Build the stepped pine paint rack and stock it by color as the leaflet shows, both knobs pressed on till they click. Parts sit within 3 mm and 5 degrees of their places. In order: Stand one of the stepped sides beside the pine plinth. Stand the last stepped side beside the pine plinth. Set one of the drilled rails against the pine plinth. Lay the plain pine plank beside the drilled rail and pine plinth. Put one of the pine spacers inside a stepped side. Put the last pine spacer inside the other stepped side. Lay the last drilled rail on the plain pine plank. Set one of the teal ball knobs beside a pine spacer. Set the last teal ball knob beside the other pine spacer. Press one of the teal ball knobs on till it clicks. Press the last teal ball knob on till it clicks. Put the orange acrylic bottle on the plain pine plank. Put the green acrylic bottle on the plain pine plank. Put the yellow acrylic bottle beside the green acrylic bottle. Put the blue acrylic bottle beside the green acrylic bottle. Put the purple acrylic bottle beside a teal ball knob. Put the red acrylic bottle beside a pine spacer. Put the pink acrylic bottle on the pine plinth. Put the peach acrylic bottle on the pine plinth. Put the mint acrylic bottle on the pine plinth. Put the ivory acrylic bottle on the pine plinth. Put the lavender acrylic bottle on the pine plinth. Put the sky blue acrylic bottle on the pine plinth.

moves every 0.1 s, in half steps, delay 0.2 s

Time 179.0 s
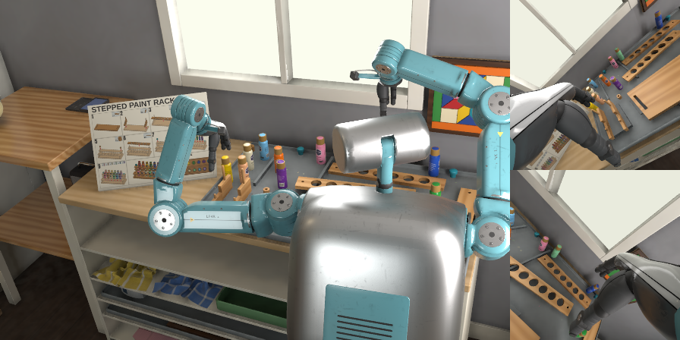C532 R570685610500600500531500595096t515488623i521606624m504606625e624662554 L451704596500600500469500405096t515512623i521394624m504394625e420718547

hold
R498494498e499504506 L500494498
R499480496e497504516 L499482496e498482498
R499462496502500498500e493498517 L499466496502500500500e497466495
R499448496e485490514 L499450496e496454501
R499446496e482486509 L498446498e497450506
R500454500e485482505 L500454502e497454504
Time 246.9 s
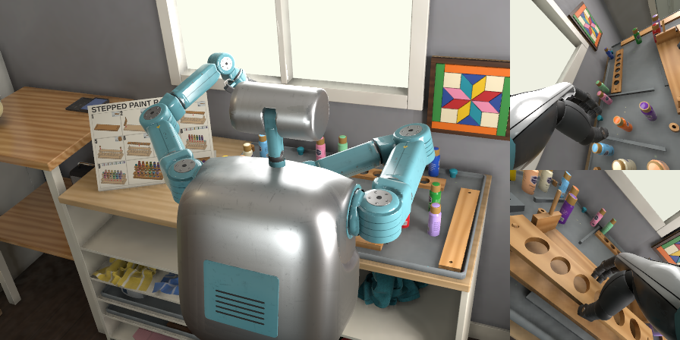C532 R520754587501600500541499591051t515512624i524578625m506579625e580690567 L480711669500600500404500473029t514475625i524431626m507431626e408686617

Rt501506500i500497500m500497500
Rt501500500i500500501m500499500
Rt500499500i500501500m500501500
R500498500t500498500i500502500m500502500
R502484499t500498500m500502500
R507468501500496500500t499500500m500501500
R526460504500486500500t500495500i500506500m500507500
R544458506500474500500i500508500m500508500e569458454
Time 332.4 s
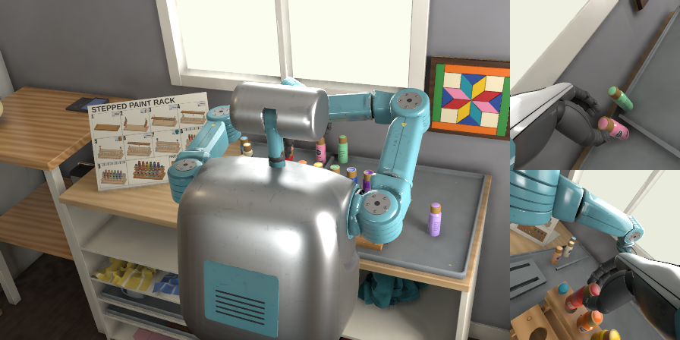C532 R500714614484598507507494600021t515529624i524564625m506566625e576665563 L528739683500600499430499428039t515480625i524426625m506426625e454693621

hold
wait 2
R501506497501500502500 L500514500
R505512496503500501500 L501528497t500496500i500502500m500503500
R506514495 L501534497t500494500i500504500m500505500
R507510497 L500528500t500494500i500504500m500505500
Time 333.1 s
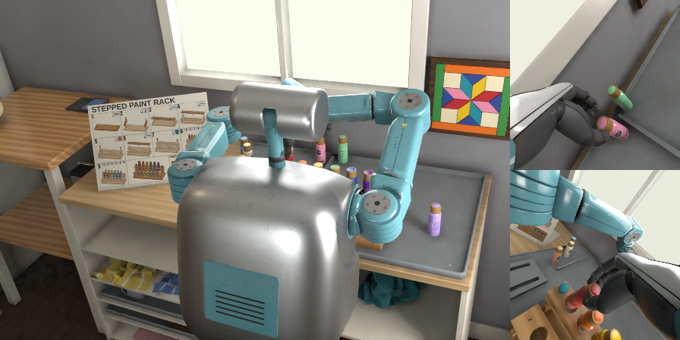C532 R500715614484598507507494600021t515529624i524564625m506566625e576665563 L528741683500600499430499428039t515480625i524426625m506426625e454693621

R505510498 L500516500t500495500i500504500m500505500
R504512498498500496500 L500506500t500495500i500504500m500505500
R496512502496500491500 Lt500495500i500504500m500505500
R489514505494500487500 Lt500500499i500504500m501500500
R485518507493500485500 Li500504500m500500499
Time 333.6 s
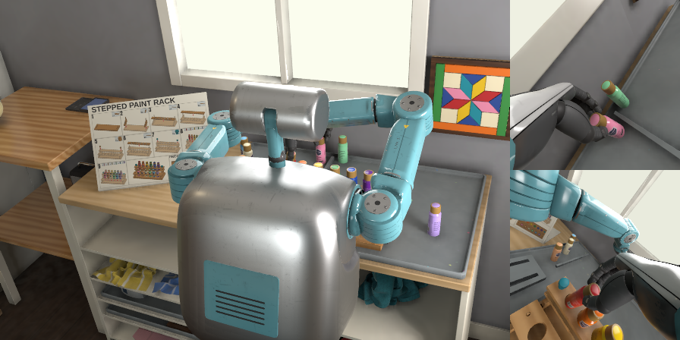C532 R501718613485599507507494600021t515529624i524564625m506566625e577667563 L528746682500600499430500428025t515472625i524432625m506433626e454696621

R485520507494500487500 L500500500i500505500
R487522506494500487500 Lt501495499i500500499m500503499
R489522505495500489500t501507498m500495498e473514514 L500496500t501490498i500501499m500505499
R493514503t500502500i500499500m500498500 L500482500t501491499i500500499m500503500
Rt500499500i500501500m500501500 L497466497500502500500i500502500m500504499
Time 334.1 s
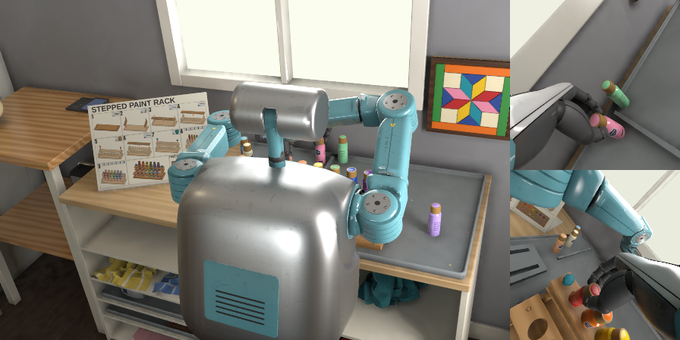C532 R498724615497600501507499600021t515529624i524564625m506566625e569667566 L528746682500600499430499428023t515473624i524435625m506434625e454696621

R500498500t500499500i500502500m500502500 L485458485501510497500e462476508
R500494500t500499500i500502500m500502500 L467458471501518497500t500493498i499504499m500506498
R498482501t500498500i500503500m500502500 L450454457500526496500t500491498
R502468499m500502500 L440446444500532496500i499504499m499506498
R517464499t500493500i500506500m500506500 L434442435500536496500t500490497
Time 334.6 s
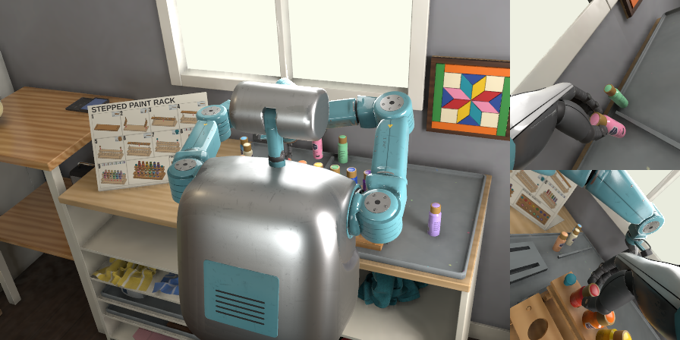C532 R498724615499600501507499600025t515527625i524566625m506568625e567668567 L524737678501600500424501435022t515471624i524435625m507434625e447692622

R535468500t500494500i500506500 L432442432498536496500
R562472501499498498500 L432442432498536495500m500506498e411486487
R584474502 L433444429498536495500e415486481
R597476502 L434446427498536496500
R604478502500498500500 L437446423498534496500
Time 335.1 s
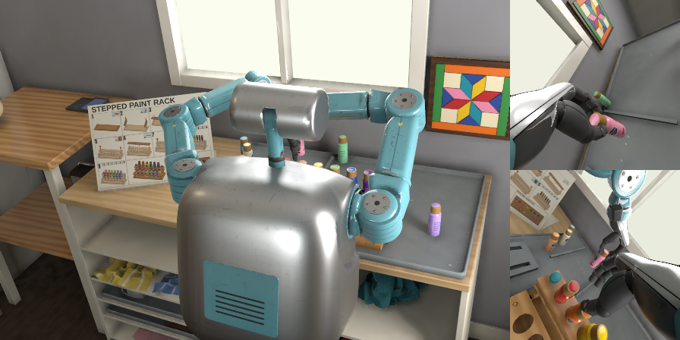C532 R507716615499600501506499600038t515520625i524573625m506574626e573665564 L506722661506600500408506461021t515470624i524435625m506434625e421689621

R606484503e580506449 L440450420498534496500
R606488503497498499500e574506445 L442454419498534496500
R606492503497496499500e566514446 L444458413498532496500
R606496503e561520446 L448462409498532496500
R609500504500498500500e556520444 L459470404498534496500
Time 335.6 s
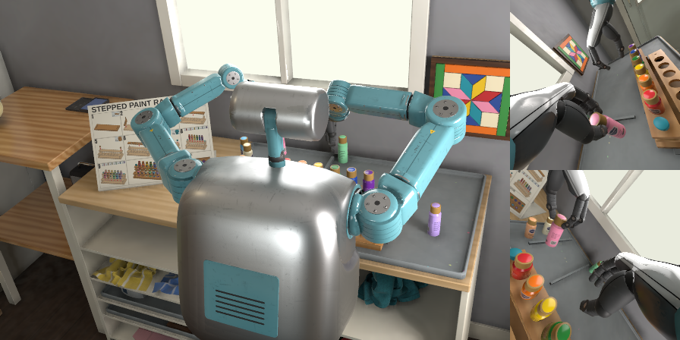C532 R535711616499600500504500600039t515520625i524574625m506574626e594666552 L491710640510600498401509491021t515471624i524435625m506434625e402687615

R607502505499498498500 L468482400498534496500
R606502503499496498500 L484502400498536495500
R606502503 L500522403499536494500e481508487
R609502504500498500500 L516546414499534494500
R606500503500498500500 L526566425499530494500
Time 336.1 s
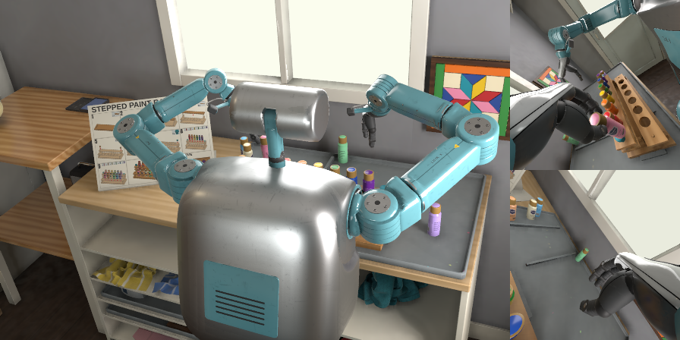C532 R563711617500600500500500600039t515520625i524574625m506574626e608672538 L483706615513599495403514521021t515471624i524435625m506434625e391688608

R600502503 L525580447498522495500
R591500503499498498500 L518580468498514496500
R569498502499498498500 L509564485
R545498502 L502544495
R522500501 L500522500t499491498m500507497
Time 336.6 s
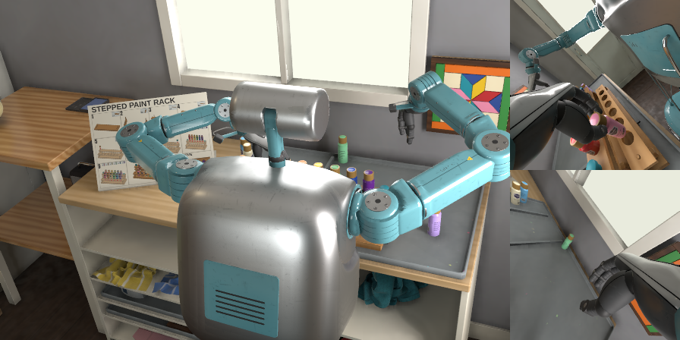C532 R589711618500600500499500600039t515520625i524574625m506574626e615678528 L488724600516598492410517540021t515471624i524435625m506434625e391694608

L500508500
hold
hold
hold
hold
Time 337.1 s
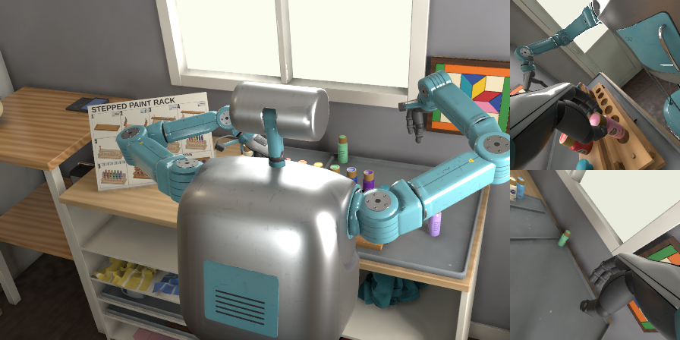C532 R594711618500600500498500600039t515520625i524574625m506574626e616679527 L489728600516598492410518540022t515471624i524435625m506435625e391697607

R500500500500498500500
hold
hold
R489506514504502500500e495492509 L498508501502500499500
R475512533506502499500 L496514502
R458520554509502500500 L495516502501500497500
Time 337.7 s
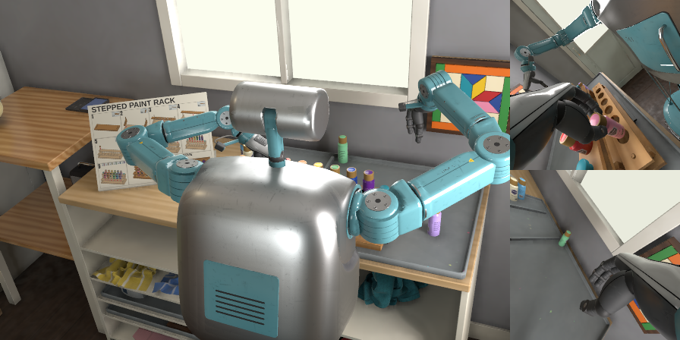C532 R594711618500600500498500600039t515520625i524574625m506574626e616679527 L489728600516598493410518540022t515471624i524435625m506435625e391697607

R450528570509502500500 L493514503
R444534580509502500500 L495512502501500502500
R440534582511502500500 L496512502502500505500
R438536582513504499500 L505514498505500511500
R438538582513504499500e449514567 L513516494507500515500
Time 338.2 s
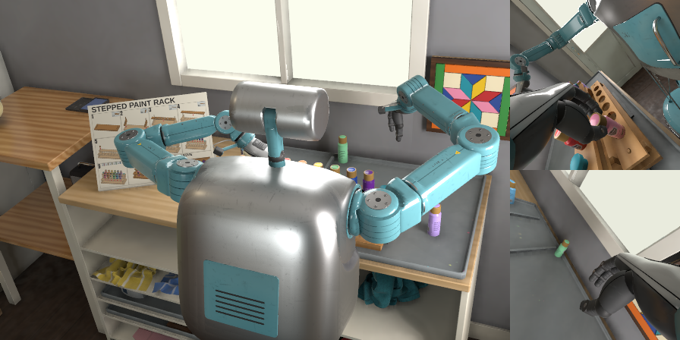C532 R581718635500600507500493600039t515520625i524574625m506574626e610680539 L487732600516599494410517540022t515471624i524435625m506435625e389698606

R438538581515502500500e446516561 L515522493507500515500e530494524
R439538580515502500500 L513528494506500513500
R438536581517504499500 L510530493507500510500
R438536582517504499500 L508528494504500509500t501493498i500503499m500505498
R438532582517504499500 L505516498t500498500i500501500m500502500
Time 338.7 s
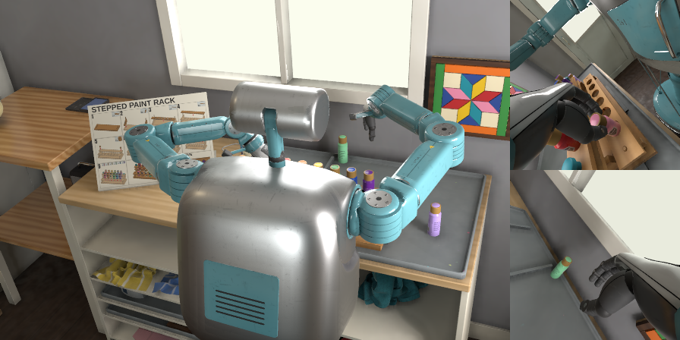C532 R565728657501598518502482598039t515520625i524574625m506574626e596685556 L490738599504600499409504541022t515471624i524435625m506435625e395697611

R440530582517504499500 L502504499501500502500t500501500i500499500m500499500
R447526572515504500500 Lt500501500i500498500m500498500
R457524556513504499500 L500496500t500501500i500498500m500498500
R476524535 L500480500t500502500i500497500m500498500
R490524517506502499500 L498464501m500498500
